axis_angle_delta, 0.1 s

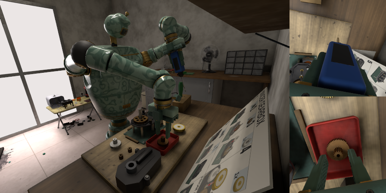R 559 -68 76, 0 -1 -100, 98 20 -1, 36. L 433 180 321, 30 6 -95, 93 19 30, 42. Base. Camera 893 -402 390, -76 57 -31, 62 79 -6

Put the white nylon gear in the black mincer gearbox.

right position: -1.0 -1.2 3.6; rotation: -0.59 0.81 0.00 0.2; gripper: 3.6
left position: -0.1 0.0 0.1; rotation: 0.59 -0.81 0.05 0.1; gripper: 3.2
base: 0.0 0.0 0.0
